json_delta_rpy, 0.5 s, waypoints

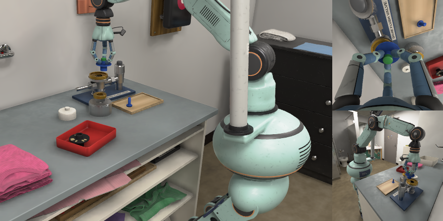R 600 107 174, -2 0 -100, -64 77 1, 18, tips 0 -17 146, 15 8 146, -14 8 145. Base. Camera -522 1158 607, 55 -74 -39, -79 -61 7

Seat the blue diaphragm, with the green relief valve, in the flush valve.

{"arm": {"position": {"x": 21.9, "y": 9.5, "z": -18.6}, "rotation": {"roll": 0.2, "pitch": -0.5, "yaw": -0.1}, "grip": 0.02, "thumb": {"thumb_x": 0.0, "thumb_y": 10.3, "thumb_z": -4.7}, "index": {"index_x": -13.9, "index_y": -7.4, "index_z": -7.5}, "middle": {"middle_x": 13.8, "middle_y": -7.5, "middle_z": -7.5}}, "base": {"forward": -0.1, "left": 0.0, "turn_left": 0.0}}
